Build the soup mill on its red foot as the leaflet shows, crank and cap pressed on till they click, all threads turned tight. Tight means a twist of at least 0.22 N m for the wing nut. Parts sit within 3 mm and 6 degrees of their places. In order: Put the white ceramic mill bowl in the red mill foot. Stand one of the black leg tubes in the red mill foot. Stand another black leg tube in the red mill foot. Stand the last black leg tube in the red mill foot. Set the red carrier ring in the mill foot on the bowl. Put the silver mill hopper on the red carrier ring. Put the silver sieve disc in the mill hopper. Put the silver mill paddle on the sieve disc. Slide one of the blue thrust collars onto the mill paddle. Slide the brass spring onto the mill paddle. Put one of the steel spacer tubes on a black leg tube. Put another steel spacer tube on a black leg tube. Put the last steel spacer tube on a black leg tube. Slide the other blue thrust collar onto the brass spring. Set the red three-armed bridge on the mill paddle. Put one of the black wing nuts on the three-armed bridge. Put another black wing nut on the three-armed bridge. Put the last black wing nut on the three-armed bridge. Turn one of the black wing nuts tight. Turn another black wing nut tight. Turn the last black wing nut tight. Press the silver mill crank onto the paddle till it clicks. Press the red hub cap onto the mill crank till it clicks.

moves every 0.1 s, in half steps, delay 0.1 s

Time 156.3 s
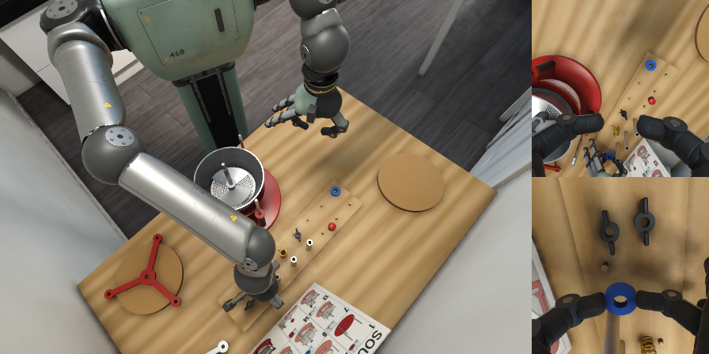C564 R482704273500600500434500575024t500479628i523583643m500520630r477583643e426603316 L515641348500600498593500463027t500523629i523398629m500478630r477398629e561552406

R497494503i500502499m500485492r500502499
R497472503i500501499r500501499
R496448505
R492428518m500484492
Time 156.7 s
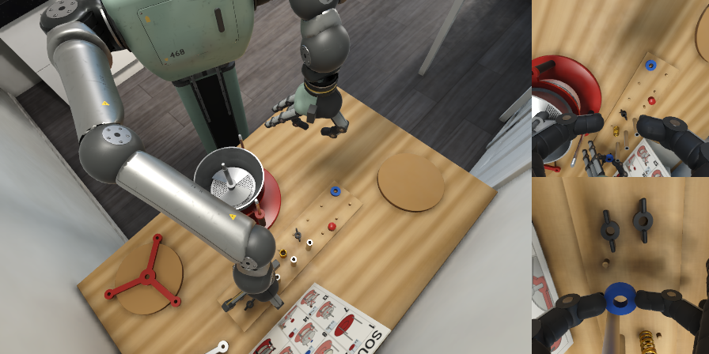C564 R482698273500600500434500575024t500479628i523584643m500520630r477584643e425599316 L515641348500600498593500463027t500523629i523398629m500478630r477398629e561552406

R487418534502500501500t500510496i500498501r500498501
R485412541i500497501r500497501
R484412545502502501500
R484408545i500497501r500497501e468428507
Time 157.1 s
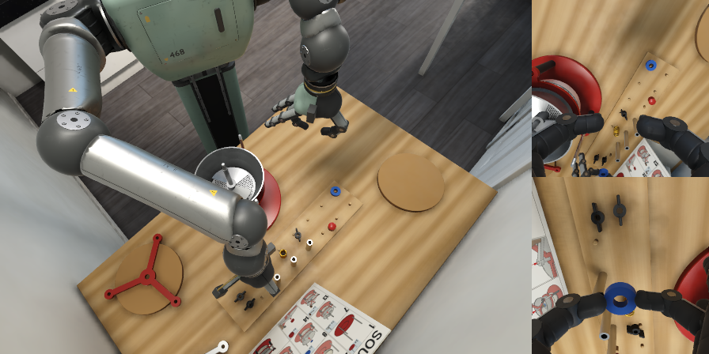C564 R480683280500600500434500575024t500479629i523582643m500520630r477582643e418589314 L515641348500600498593500463027t500523629i523398629m500478630r477398629e561552406

R483412547i500496501m500483491r500496501e475424513
R482420557e472426516
R478428569504502501500e466440514
R475432574e465442518
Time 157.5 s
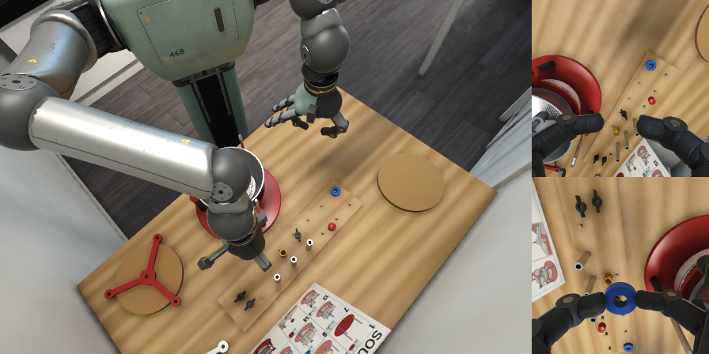C564 R476664291500600500434500575023t500479629i523577645m500520630r477577645e410573316 L515641348500600498593500463027t500523629i523398629m500478630r477398629e561552406

R474436576e466440523
R473438578502502501500e467446523
R475442580e468446528
R473458586504502501500e469458524
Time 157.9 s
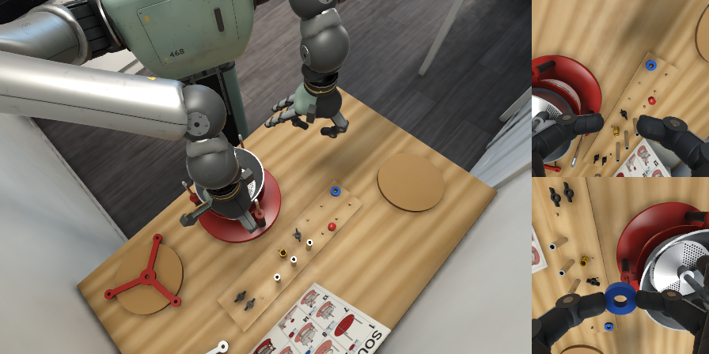C564 R470649310499600501436499577023t500479629i523577645m500520630r477577645e399556322 L515641348500600498593500463027t500523629i523398629m500478630r477398629e561552406

R471470592e470474514
R470486593504502501500e473490504
R470496587e479496502
R476500570 L497500501
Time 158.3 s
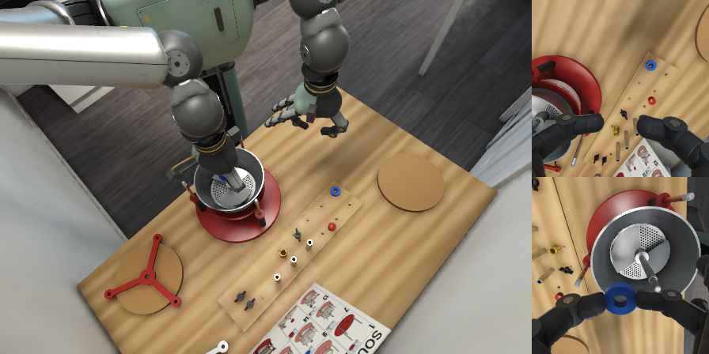C564 R464645329499600502437497577023t500479629i523577645m500520630r477577645e392552325 L515641348500600498593500463027t500523629i523398629m500478630r477398629e561552406

R484500551502500501500
R491500529
hold
R497500501502500501500
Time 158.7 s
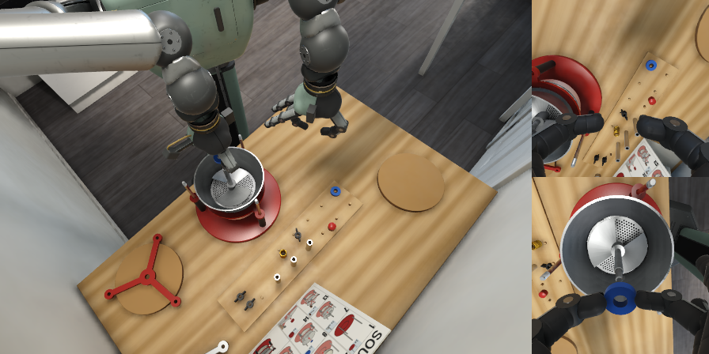C564 R462645336499600503437497578023t500479629i523577645m500520630r477577645e391552325 L515641348500600498593499463027t500523629i523398629m500478630r477398629e561552406

R497498501
hold
hold
R497504501
R497510501
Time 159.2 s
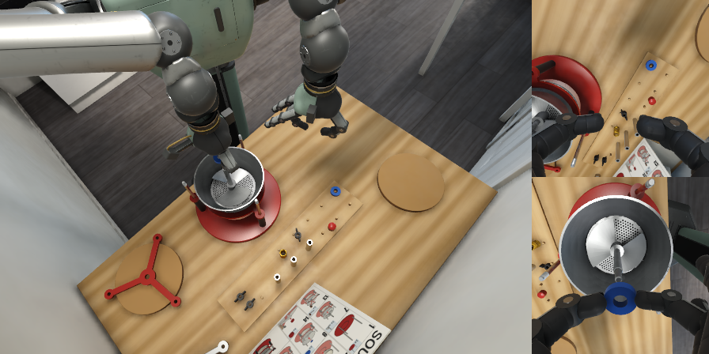C564 R462645336498600504437496578023t500479629i523577645m500520630r477577645e391552324 L515641348500600498593499463027t500523629i523398629m500478630r477398629e561552406

R497512501
R499510502497500501500
R499510502
R497510501
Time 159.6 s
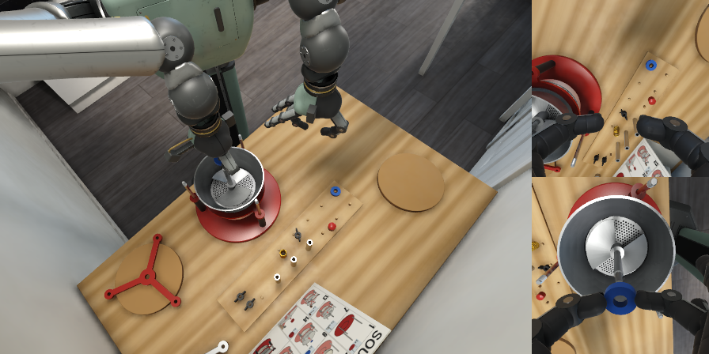C564 R462648336498600503437496578023t500479629i523577645m500520630r477577645e392553324 L515641348500600498593499463027t500523629i523398629m500478630r477398629e561552406

R497510501
R497510501
R497510501
R499510502
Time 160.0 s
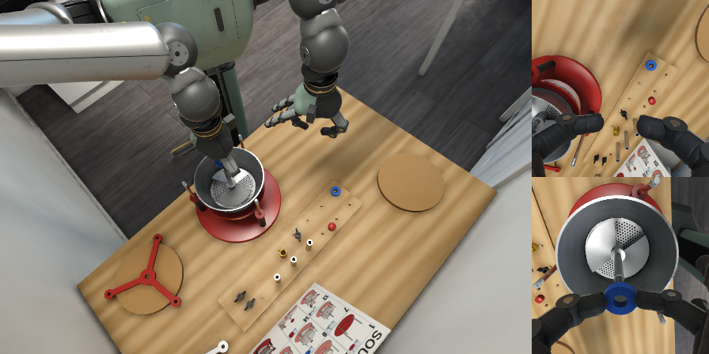C564 R461651336498600503437496578023t500479629i523577645m500520630r477577645e393555323 L515641348500600498593499463027t500523629i523398629m500478630r477398629e561552406

R499510504
R499508504
R497508501
R497510501
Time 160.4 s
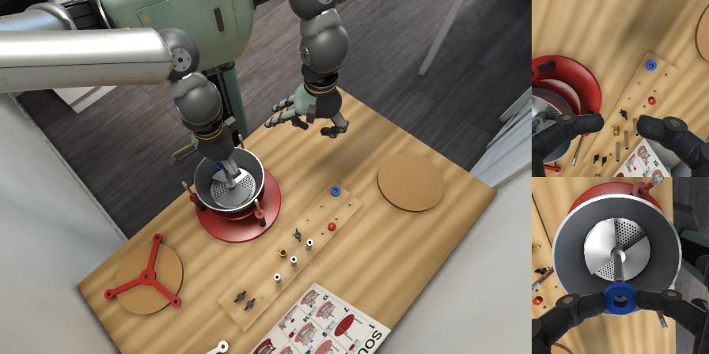C564 R462653336498600503437497578023t500479629i523577645m500520630r477577645e393556322 L515641348500600498593499463027t500523629i523398629m500478630r477398629e561552406

R497510501
R497510501
R497510501
R497510501
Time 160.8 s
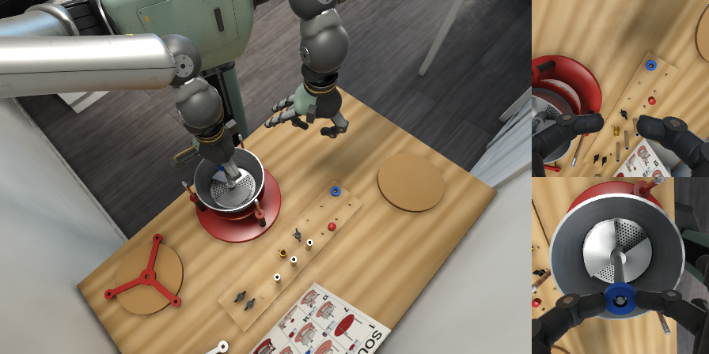C564 R462655336498600503437497578023t500479629i523577645m500520630r477577645e394557321 L515641348500600498593499463027t500523629i523398629m500478630r477398629e561552406

R497510501
R499510502
R499510502
R497510501
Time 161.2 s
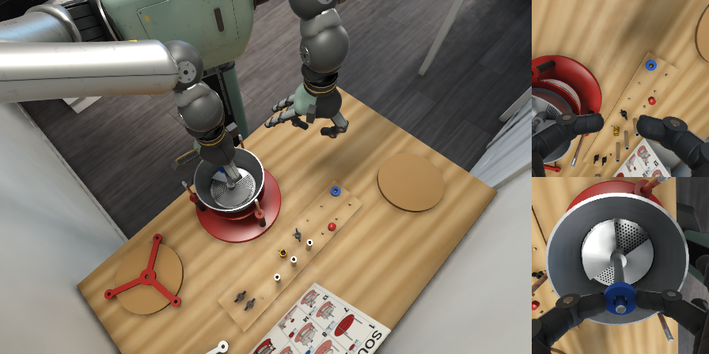C564 R462658336498600503437496578023t500479629i523577645m500520630r477577645e394559320 L515641348500600498593499463027t500523629i523398629m500478630r477398629e561552406

R497508503
R497504503
hold
hold
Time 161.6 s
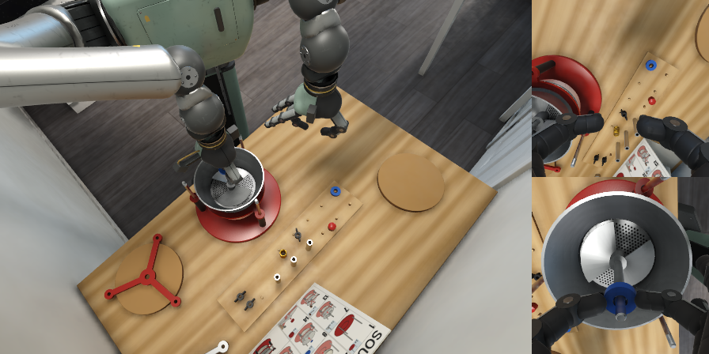C564 R461660336498600503437496578023t500479629i523577645m500520630r477577645e395560320 L515641348500600498593499463027t500523629i523398629m500478630r477398629e561552406

R500514500e505504497
R500530500e511514493
R500536500e510520488
R500530500501500498500e507518490
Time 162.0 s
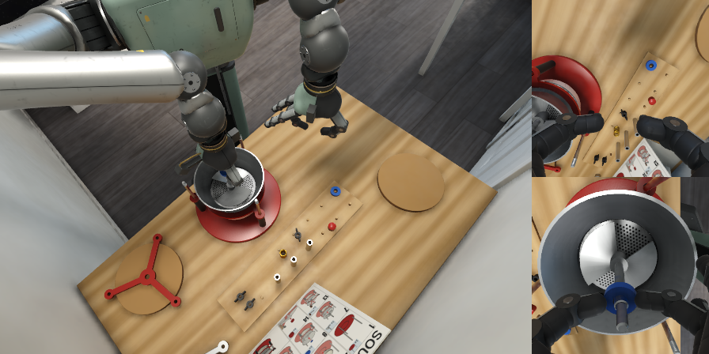C564 R462663336498600503437497578023t500479629i523577645m500520630r477577645e396561319 L515641348500600498593499463027t500523629i523398629m500478630r477398629e561552406

R498516499
R497504501
hold
hold
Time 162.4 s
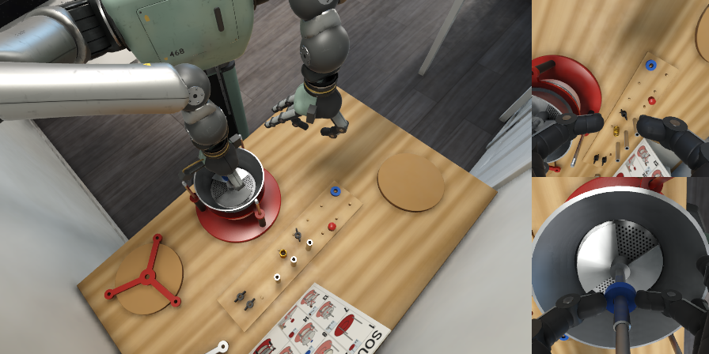C564 R462667335499600503437497578023t500479629i523577645m500520630r477577645e397563318 L515641348500600498593499463027t500523629i523398629m500478630r477398629e561552406

Rt500507497m500487493
Rt500502499m500495498
Rt500499500m500500501
Rm500501500
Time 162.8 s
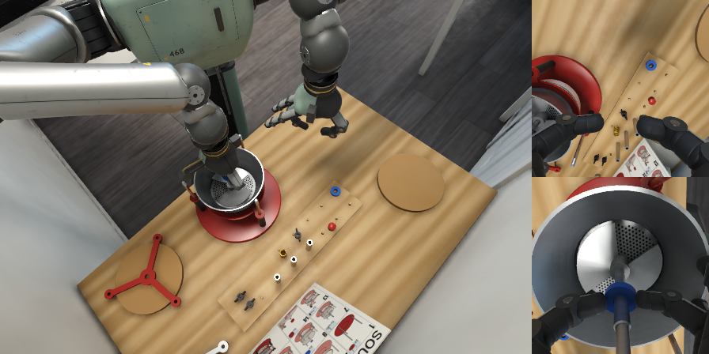C564 R462667335499600503437497578024t500478629i523577645m500520631r477577645e397563318 L515641348500600498593500463027t500523629i523398629m500478630r477398629e561552406

Rt500499500
Rt500498500m500502500
Rt500496500i500503499m500503500r500503499
Rt500493500i500510495m500506500r500510495
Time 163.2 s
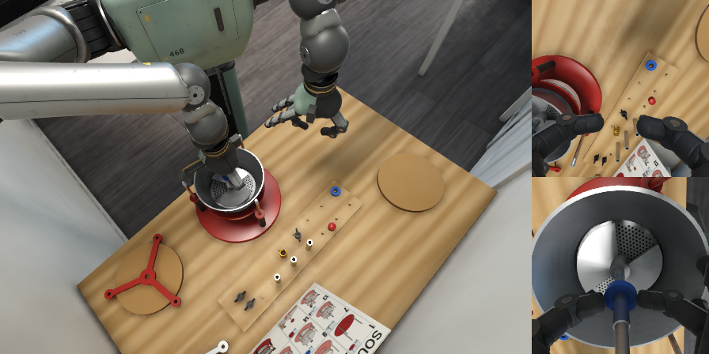C564 R462667335499600503437497578028t500477629i523578645m500522631r477578645e397563318 L515641348500600498593499463027t500523629i523398629m500478630r477398629e561552406

Ri500513493m500506500r500513493
Ri500517490r500517490
Ri500514491r500514491
Ri500511492r500511492
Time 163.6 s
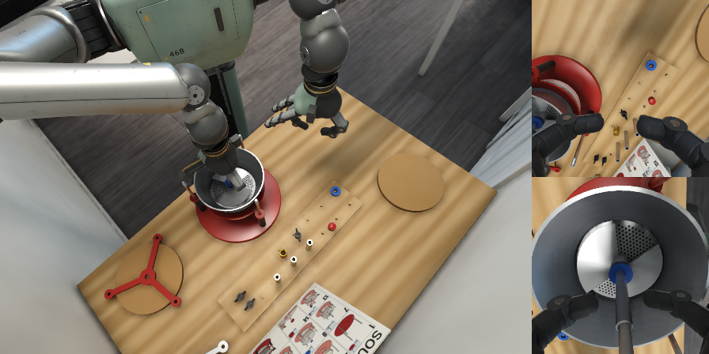C564 R462667335499600503437497578038t500472628i523593636m500528631r477593636e397563318 L515641348500600498593499463027t500523629i523398629m500478630r477398629e561552406

Ri500507495r500507495
hold
R497494503
R497474503
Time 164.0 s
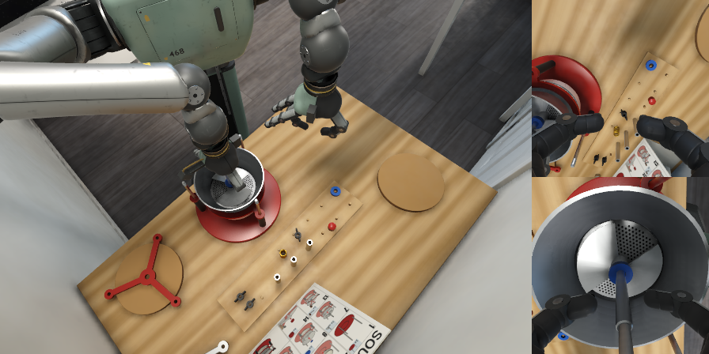C564 R462667335498600503437497578040t500471629i523602630m500528631r477602630e397563318 L515641348500600498593499463027t500523629i523398629m500478630r477398629e561552406

R499452502i500502498r500502498
R499438502
R500434500t500502500i500502498m500498499r500502498
R508440488500494500500t500501500
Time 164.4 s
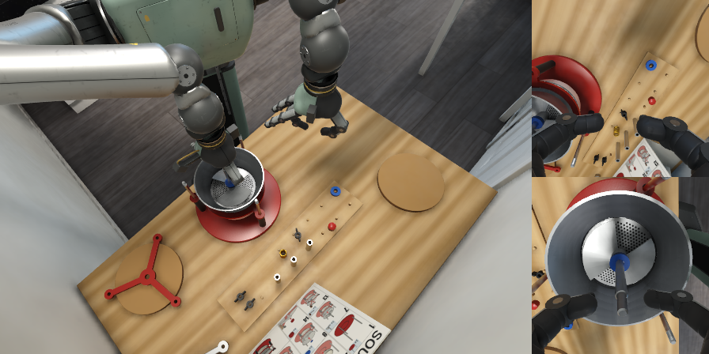C564 R462656335499600503437497578040t500471629i523601631m500528631r477601631e394559320 L515641348500600498593499463027t500523629i523398629m500478630r477398629e561552406

R521452473500484500500t500504499i500500499m500493497r500500499
R535474455500474500500t500503500i500502498m500497500r500502498
R548494440498468499500t500503499i500502498m500496499r500502498e547494511
R553508433498466499500t500506498i500501500m500492497r500501500e556500509
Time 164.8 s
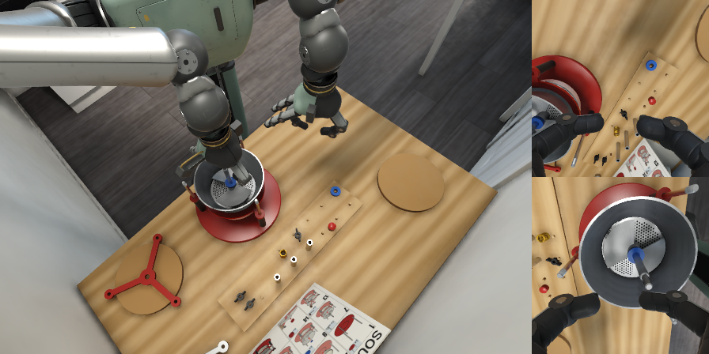C564 R468648328498600503426497568032t500474628i523599633m500523629r477599633e396554323 L515641348500600498593499463027t500523629i523398629m500478630r477398629e561552406

R553516433498466499500t500501500i500504496m500501501r500504496e559508506
R550532434499464497500t500502500i500503498m500497500r500503498
R550546436497464497500t500498502i500503497m500505503r500503497
R545560439497468497500t500498501
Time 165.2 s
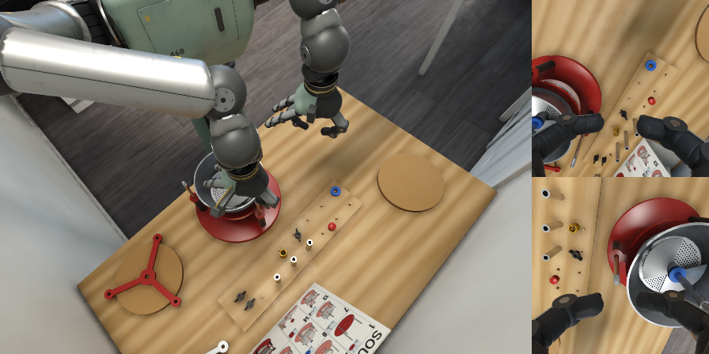C564 R480654313498600502411497546027t500476628i523602630m500520629r477602630e408555325 L515641348500600498593499463027t500523629i523398629m500478630r477398629e561552406

R540568446497472497500i500501499r500501499
R540574448499472497500i500502498r500502498
R540574448499472497500
R533576456499476497500i500504496r500504496
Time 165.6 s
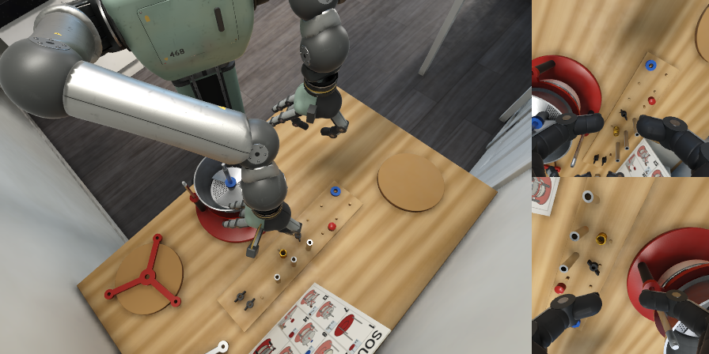C564 R491671299499600501403499523032t500474629i523599632m500524631r477599632e425569324 L515641348500600498593499463027t500523629i523398629m500478630r477398629e561552406

R522582469496482499500i500504496r500504496e542572492
R511590485i500503498r500503498e527576488
R501590498499498497500e514582481
R495576503i500503497r500503497e507566485
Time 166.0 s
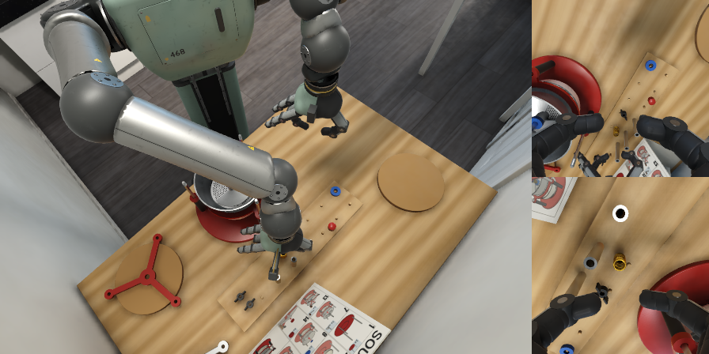C564 R495690295499600500401499514032t500474629i523601631m500524631r477601631e431584321 L515641348500600498593500463027t500523629i523398629m500478630r477398629e561552406

R495554503e508546494
R497526501
R497506503500500500500
R497498503
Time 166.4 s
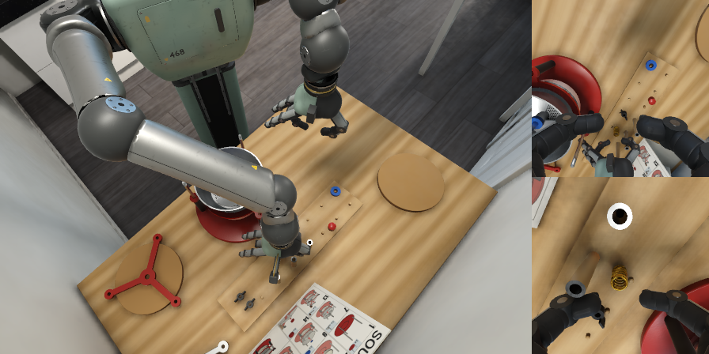C564 R495698294500600500401500514032t500474629i523602629m500524631r477602629e432590320 L515641348500600498593500463027t500523629i523398629m500478630r477398629e561552406

hold
R497500501
R497508501
R496518501e501526496
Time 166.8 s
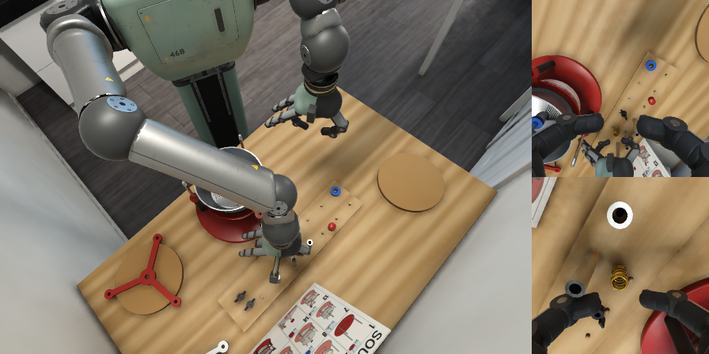C564 R495698295500600500401500514032t500474629i523603629m500524631r477603629e432590320 L515641348500600498593500463027t500523629i523398629m500478630r477398629e561552406

R496524501e503532497
R496526501e506530500
R497526501e506526500
R497522501
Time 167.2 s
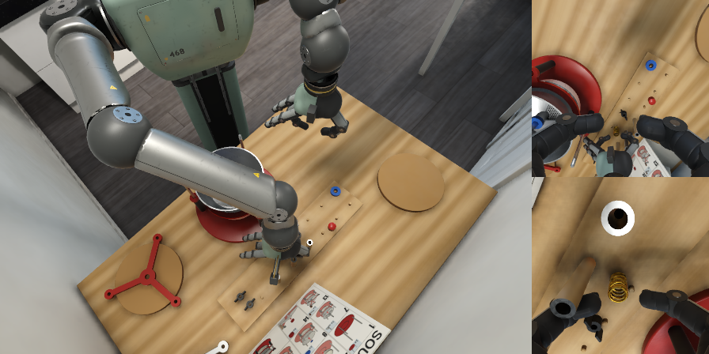C564 R495705295500600501401500514032t500474629i523603629m500524631r477603629e432596320 L515641348500600498593500463027t500523629i523398629m500478630r477398629e561552406

R497512501
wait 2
Rt500502500m500498500
Rt500505500m500494500
Rt500509500m500491500
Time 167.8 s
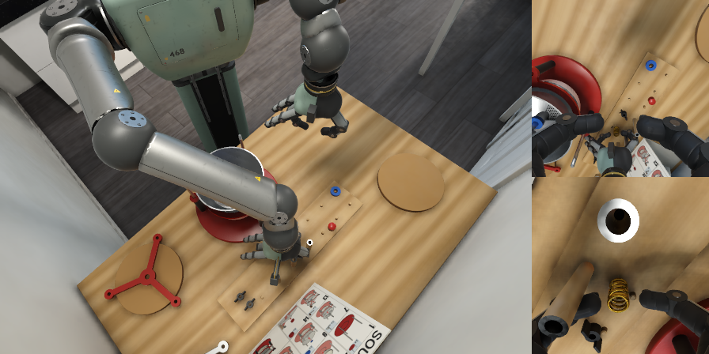C564 R495706294500600500401500514032t500474629i523603629m500524631r477603629e433598320 L515641348500600498593500463027t500523629i523398629m500478630r477398629e561552406

Rt500510500m500495500
Rm500495500
Rt500501500m500495500
Rt500496499i500499501m500496498r500499501
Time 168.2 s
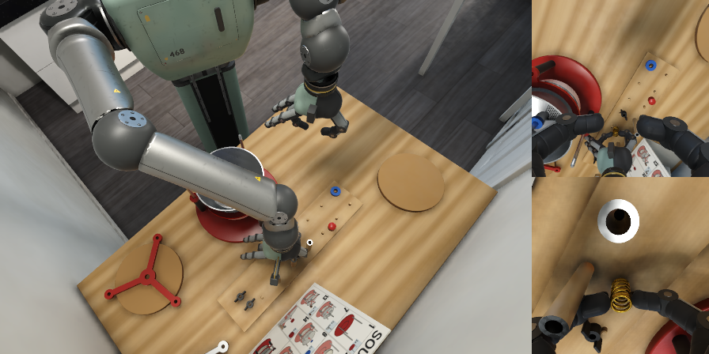C564 R495706294500600500401500514017t500483629i523603629m500517631r477603629e433598320 L515641348500600498593500463027t500523629i523398629m500478630r477398629e561552406

Rt500498498i500495505m500494496r500495505
R497496501i500494505r500494505
R497482501t500504498i500494505m500495498r500494505
R497468503i500494505m500496500r500494505
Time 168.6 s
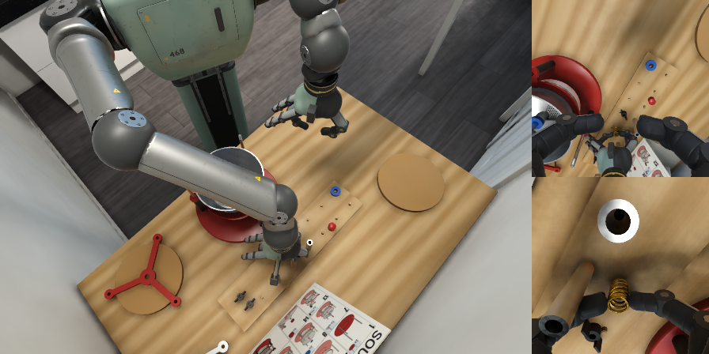C564 R495706294500600500401500514016t500480628i523599632m500514629r477599632e433597320 L515641348500600498593500463027t500523629i523398629m500478630r477398629e561552406

R497464503i500494505r500494505
R497466501i500493505m500496499r500493505
R497480501i500497502m500495498r500497502
Rt500503499m500494497
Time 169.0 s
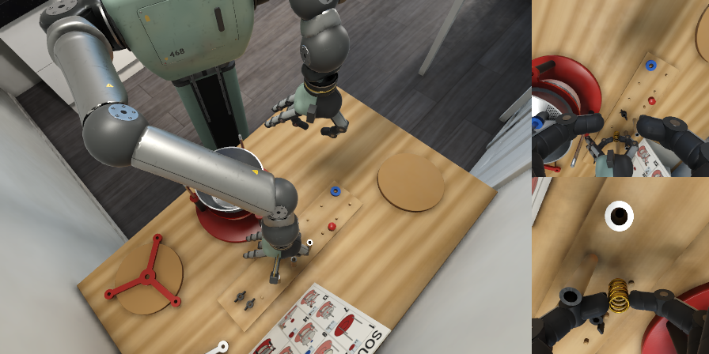C564 R495699295500600500401500514015t500481628i523591639m500514631r477591639e431593320 L515641348500600498593500463027t500523629i523398629m500478630r477398629e561552406

Ri500499501r500499501
hold
R496494501
R497472501i500501499r500501499
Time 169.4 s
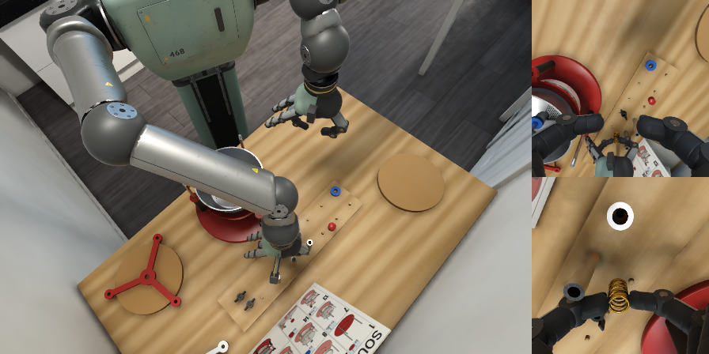C564 R495699295500600500401500514015t500481628i523590639m500514631r477590639e431593320 L515641348500600498593500463027t500523629i523398629m500478630r477398629e561552406

R497448503
R490428512
R483416522
R476412528500502500500
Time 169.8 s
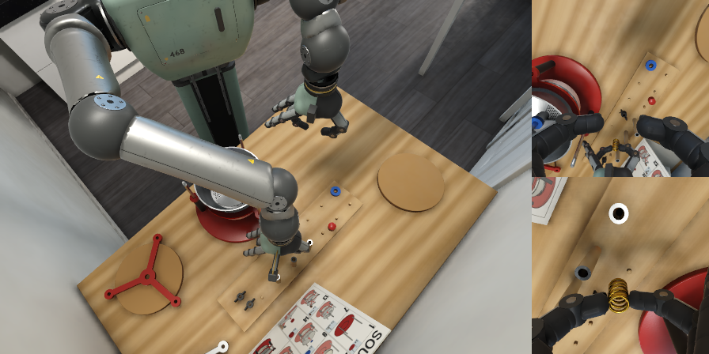C564 R494687296500600500401500514015t500481628i523588641m500514631r477588641e427583319 L515641348500600498593500463027t500523629i523398629m500478630r477398629e561552406

R473412533
R473412533501500503500
R472412535501500503500
R466416542501502503500
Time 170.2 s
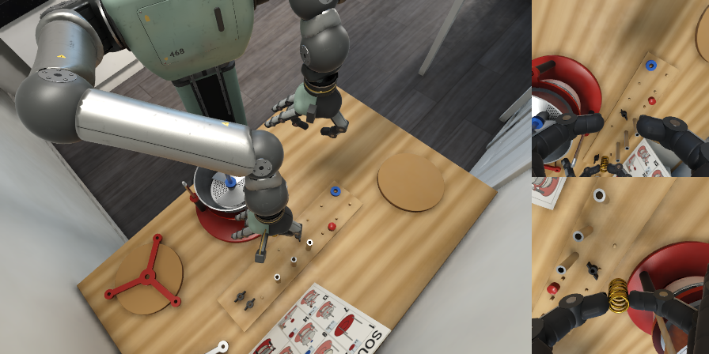C564 R489670301500600500401500515015t500481628i523588641m500514631r477588641e420573320 L515641348500600498593500463027t500523629i523398629m500478630r477398629e561552406

R459426550e461440517
R452438560501502503500e457438522
R445448569501502504500e453450517
R442458570e451464510
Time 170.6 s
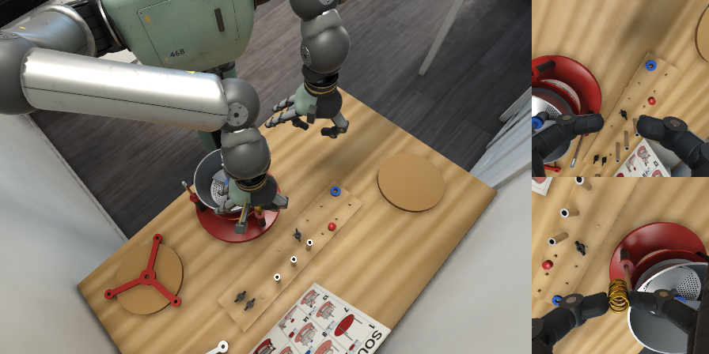C564 R481654312498600500401498516015t500481628i523587641m500514631r477587641e410559323 L515642348500600498593500463027t500523629i523398629m500478630r477398629e561552406

R442464570501502503500e452458518
R444466570501502503500e455460523
R447468569501502504500e457472516
R457474556e468484509
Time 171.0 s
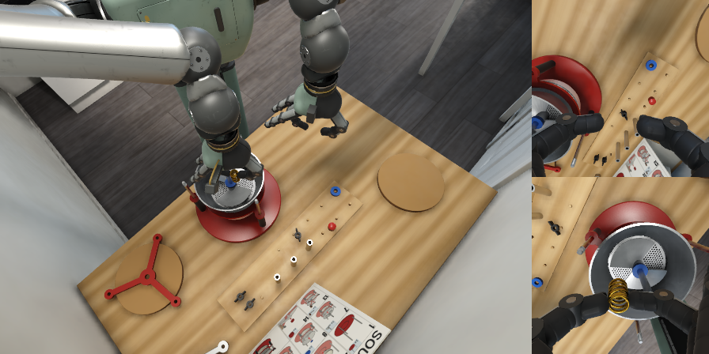C564 R468645327496600499402496518015t500481628i523587641m500514631r477587641e399550327 L515641348500600498593500463027t500523629i523398629m500478630r477398629e561552406

R469482538e477488505
R483490520
hold
R497500501
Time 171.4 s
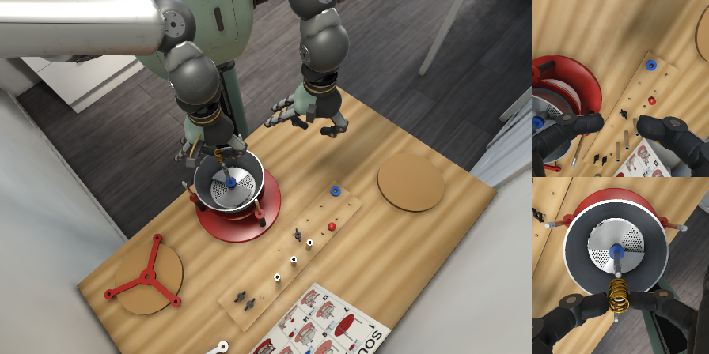C564 R461641336495600499402495518015t500481628i523587641m500514631r477587641e393547329 L515641348500600498593499463027t500523629i523398629m500478630r477398629e561552406

hold
hold
R499504504
R499508504
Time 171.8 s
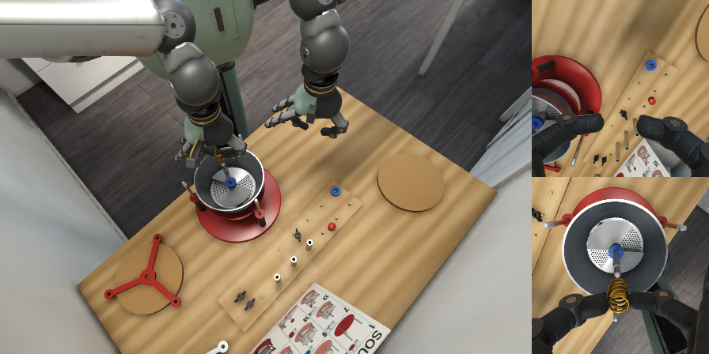C564 R461641336495600500402495518015t500481628i523587641m500514631r477587641e393547328 L515641348500600498593500463027t500523629i523398629m500478630r477398629e561552406

R497510501
R497510501
R497510501
R497510501
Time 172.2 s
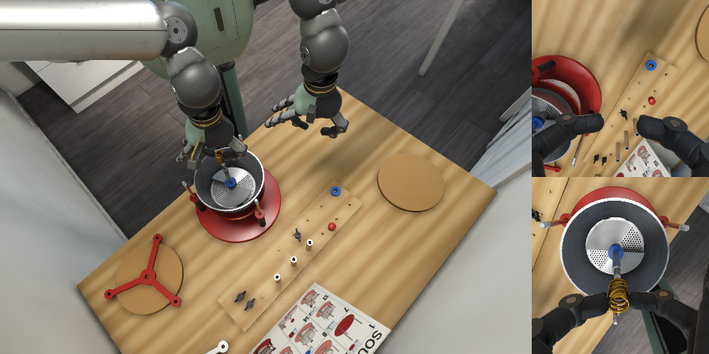C564 R461644336495600500402495518015t500481628i523587641m500514631r477587641e393548328 L515641348500600498593499463027t500523629i523398629m500478630r477398629e561552406

R497510501
R497510501
R497510501
R499510504
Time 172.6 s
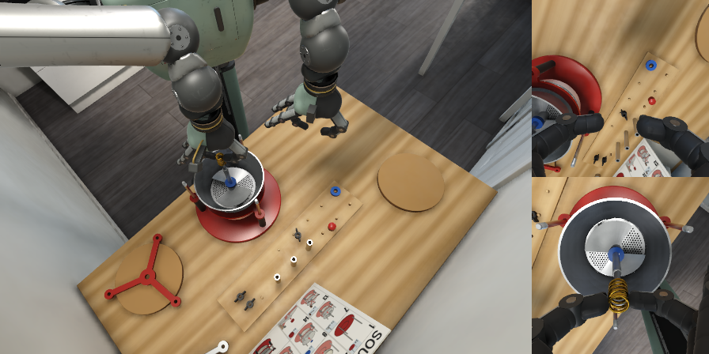C564 R461646336495600500402495518015t500481628i523587641m500514631r477587641e394549327 L515641348500600498593499463027t500523629i523398629m500478630r477398629e561552406

R499510504
R497510501
R497510501
R497510501
